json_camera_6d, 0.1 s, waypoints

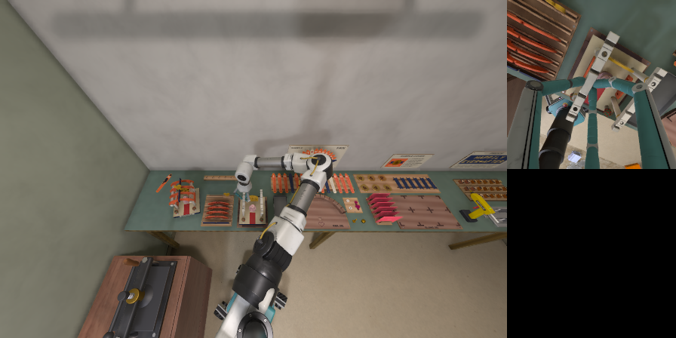R -55 190 1089, -3 59 80, 100 5 -1, 10, tips 0 -18 199, 8 5 197, -5 5 198. Base. Head -59 53. Camera 1151, 0 -60 -80
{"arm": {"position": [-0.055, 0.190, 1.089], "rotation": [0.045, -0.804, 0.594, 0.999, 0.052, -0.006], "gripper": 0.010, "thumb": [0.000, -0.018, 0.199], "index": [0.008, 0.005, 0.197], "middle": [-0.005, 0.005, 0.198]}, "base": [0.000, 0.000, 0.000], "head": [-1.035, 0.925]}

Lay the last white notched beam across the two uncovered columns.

{"arm": {"position": [-0.057, 0.198, 1.093], "rotation": [0.013, -0.804, 0.595, 1.000, 0.025, 0.012], "gripper": 0.000, "thumb": [0.000, 0.003, 0.192], "index": [0.004, -0.009, 0.193], "middle": [0.001, -0.012, 0.192]}, "base": [0.001, 0.000, 0.001], "head": [-1.019, 0.925]}
